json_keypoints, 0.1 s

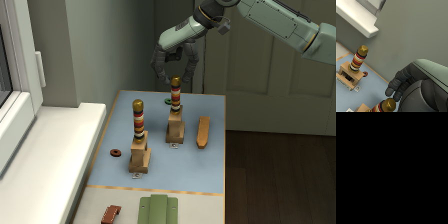R 511 118 185, 0 0 -100, 92 39 0, 30, tips 16 32 148, 31 81 150, 9 81 150, -13 49 77. Camera 33 1152 813, 37 -76 -54, -90 -43 0
{"arm": {"points": [510.8, 117.8, 305.5, 487.9, 108.4, 185.4, 533.8, 128.1, 185.5], "thumb": [16.5, 32.0, 148.1], "index": [31.5, 80.5, 149.6], "middle": [8.5, 81.4, 149.6], "ring": [-13.3, 48.5, 76.5]}}

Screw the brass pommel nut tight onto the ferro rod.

{"arm": {"points": [511.3, 116.8, 306.4, 493.2, 104.3, 186.4, 529.1, 130.2, 186.4], "thumb": [19.5, 37.0, 148.1], "index": [30.4, 76.5, 149.6], "middle": [8.5, 78.4, 149.6], "ring": [-13.3, 48.6, 80.1]}}
